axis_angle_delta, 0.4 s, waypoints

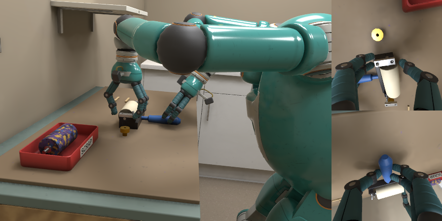R 398 93 35, 51 24 -83, -11 97 21, 18, tips 0 -19 145, 12 18 146, -12 14 145. L 512 177 60, -1 0 -100, 100 -9 -1, 55, tips 0 36 145, 12 -35 146, -12 -36 147. Base. Camera 254 934 309, 17 -94 -29, -98 -20 7

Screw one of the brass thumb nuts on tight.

right position: 0.0 0.0 0.0; gripper: 0.4; thumb: 0.0 0.8 -0.3; index: 0.0 -0.9 -0.3; middle: 0.0 -0.6 -0.2
left position: -0.2 0.7 2.2; rotation: 0.00 -0.01 1.00 7.5; gripper: 4.1; thumb: 0.0 -0.8 0.0; index: 0.0 0.8 0.0; middle: 0.0 0.8 0.0
